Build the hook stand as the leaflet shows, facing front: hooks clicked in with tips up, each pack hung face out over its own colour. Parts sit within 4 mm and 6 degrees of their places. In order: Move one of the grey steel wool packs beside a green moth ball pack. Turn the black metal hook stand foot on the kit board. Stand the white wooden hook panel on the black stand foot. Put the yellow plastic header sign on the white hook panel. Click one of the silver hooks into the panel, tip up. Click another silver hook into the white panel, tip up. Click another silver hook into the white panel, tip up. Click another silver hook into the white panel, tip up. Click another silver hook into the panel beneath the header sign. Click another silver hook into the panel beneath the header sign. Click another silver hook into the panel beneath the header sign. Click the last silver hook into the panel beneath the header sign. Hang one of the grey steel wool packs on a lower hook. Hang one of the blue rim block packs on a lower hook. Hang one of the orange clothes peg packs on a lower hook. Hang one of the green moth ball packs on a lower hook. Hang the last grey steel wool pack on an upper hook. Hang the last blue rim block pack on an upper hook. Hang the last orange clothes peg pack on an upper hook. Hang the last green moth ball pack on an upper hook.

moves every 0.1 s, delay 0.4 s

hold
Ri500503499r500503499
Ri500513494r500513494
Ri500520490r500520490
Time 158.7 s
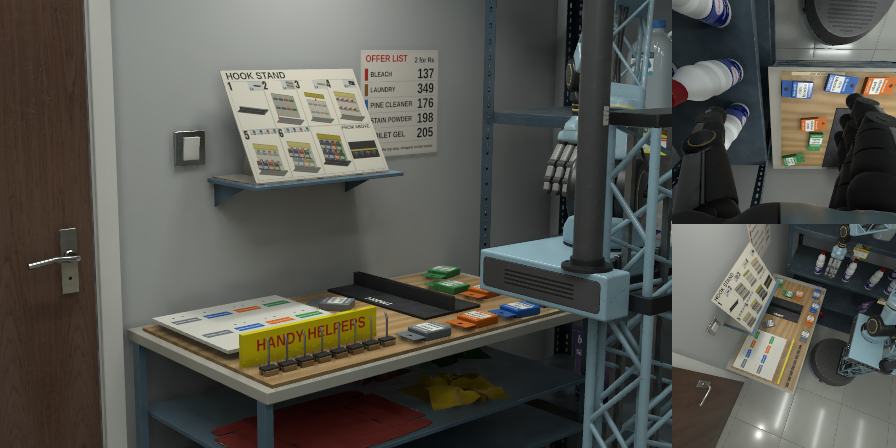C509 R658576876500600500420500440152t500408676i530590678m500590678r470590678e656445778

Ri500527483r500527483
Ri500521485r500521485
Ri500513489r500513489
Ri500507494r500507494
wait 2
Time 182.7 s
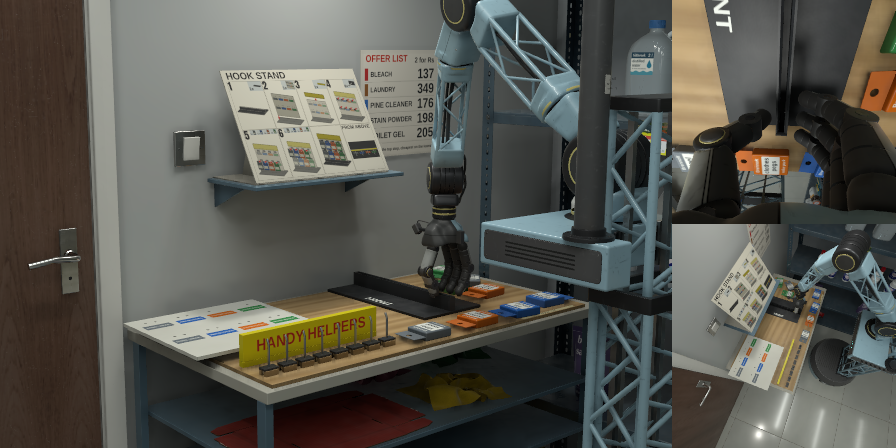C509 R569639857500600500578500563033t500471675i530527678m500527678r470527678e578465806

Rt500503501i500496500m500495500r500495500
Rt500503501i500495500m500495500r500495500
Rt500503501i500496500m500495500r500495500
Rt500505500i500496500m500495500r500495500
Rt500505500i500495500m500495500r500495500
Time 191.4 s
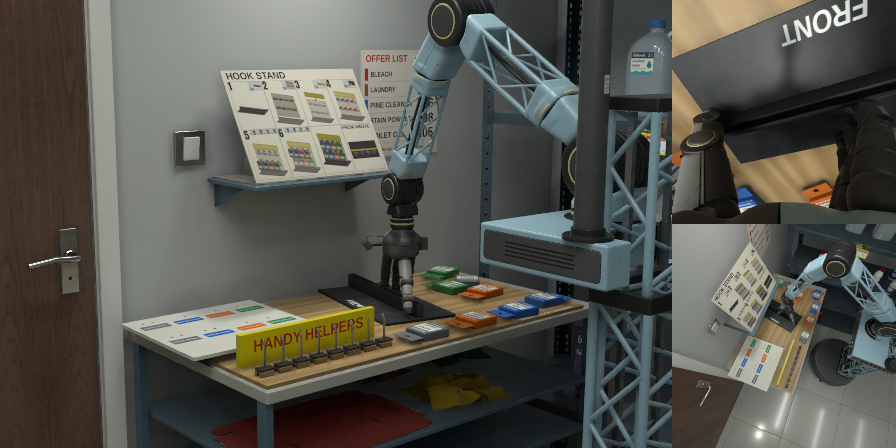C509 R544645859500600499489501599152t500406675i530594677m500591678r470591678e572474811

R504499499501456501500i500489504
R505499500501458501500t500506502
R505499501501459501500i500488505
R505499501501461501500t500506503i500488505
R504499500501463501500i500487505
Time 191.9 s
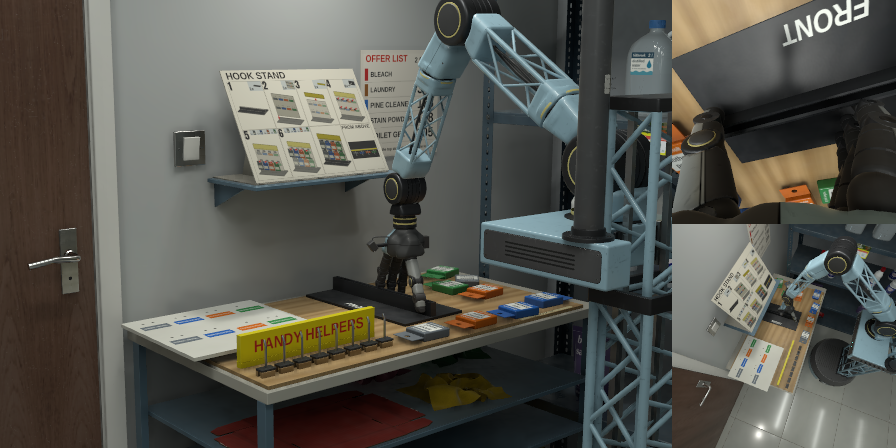C509 R546645859501600499464502593152t500406675i530595676m500591678r470591678e575474813

R504499500501463501500t500507503
R504499501501463501500i500486505
R504499502500463501500t500508504
R504499502500464501500t500508504i500485506
R504499502500464501500t500509504
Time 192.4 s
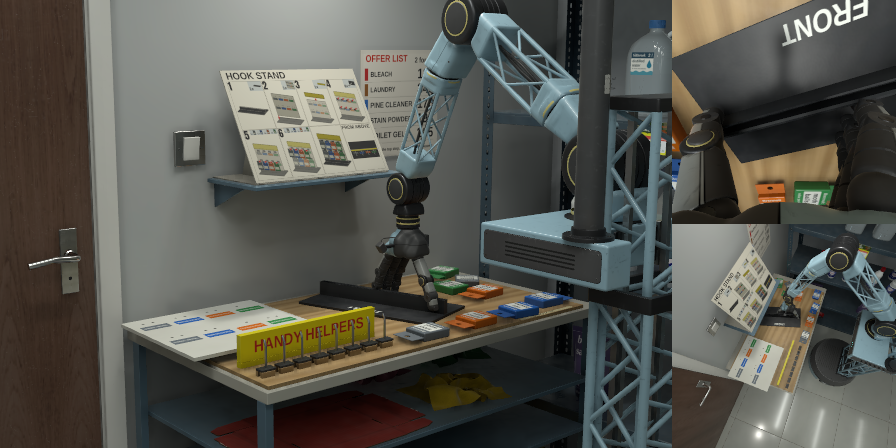C509 R548645860501600499440501580152t500405675i530594677m500591678r470591678e580474816

R504499502500464501500t500510504i500484506
R504499502500464501500t500510504i500483506
R504499502500464501500t500510504i500482506
R504499502500464501500
R503499502500464501500t500510504i500481506
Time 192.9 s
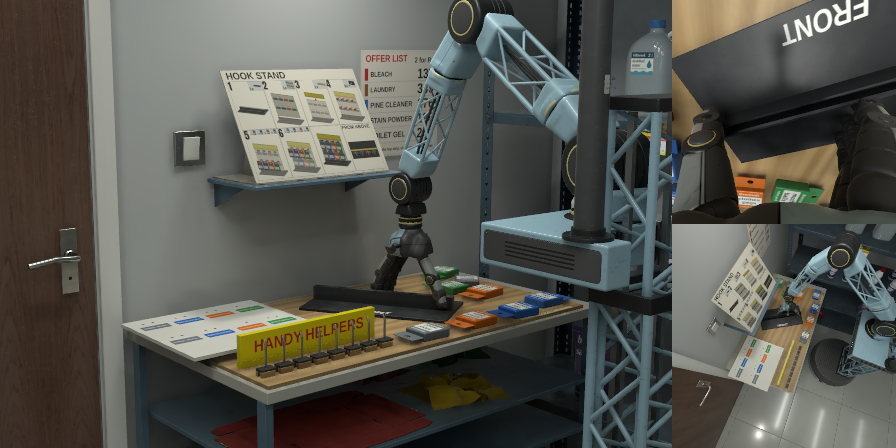C509 R549645861501600499423501563152t500405675i530594677m500591678r470591678e584474819

R502499502500464501500
R501499503500464501500t500511505i500480507
R500499503500464501500i500480507
R498499503500464501500i500479507
R496499502499464501500t500513505
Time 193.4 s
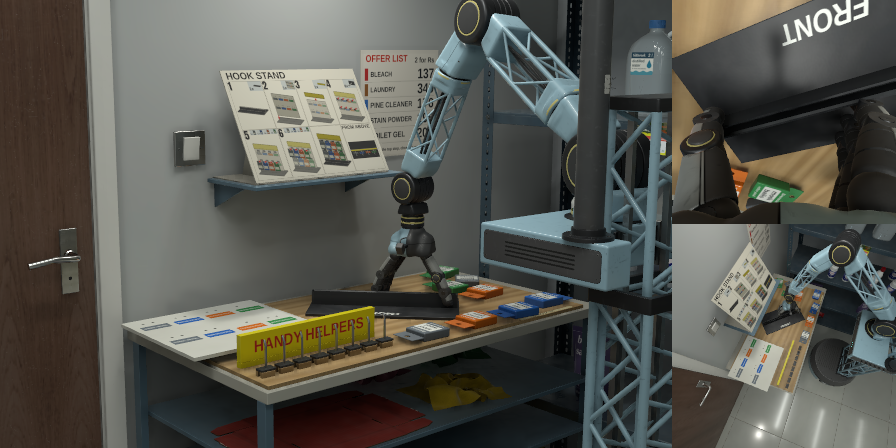C509 R551645863501600500411501546152t500406675i530593677m500591678r470591678e588474821

R495499502499464501500i500479507
R494499502499465501500t500514505i500478507
R495499501500465501500
R495499501500465501500t500514506i500478507
R496499500499465500500t500515506
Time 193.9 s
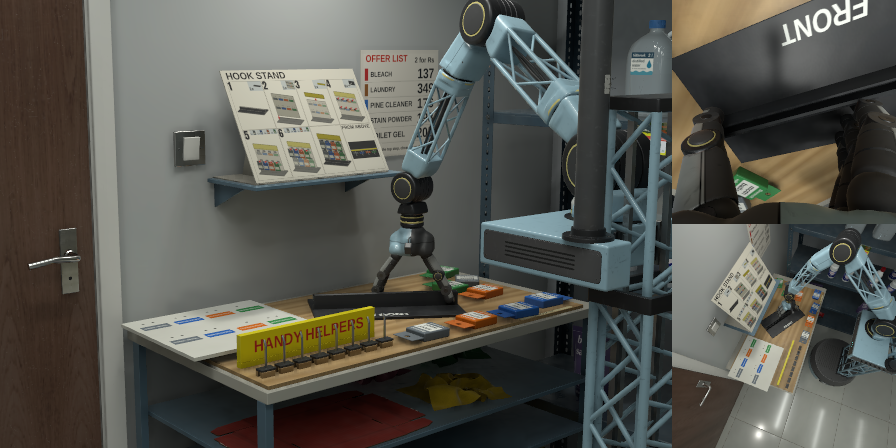C509 R550645865501600500402501521152t500405675i530593677m500591678r470591678e591475824

R495499500499465500500
R495499500499465500500i500477508
R495499501500465500500t500516506
R495499500499465500500t500517507
R496499500499466500500i500476508
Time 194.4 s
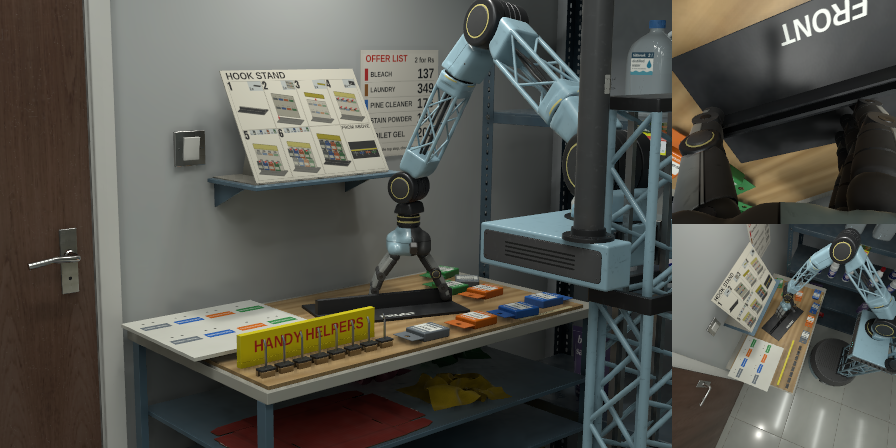C509 R548645867501600500400501497152t500405675i530592677m500591678r470591678e593477826

R497499499500468500500t500517507
R497499499500472501500t500518507i500475508
hold
R500500498499478500500t500519507i500474508
hold
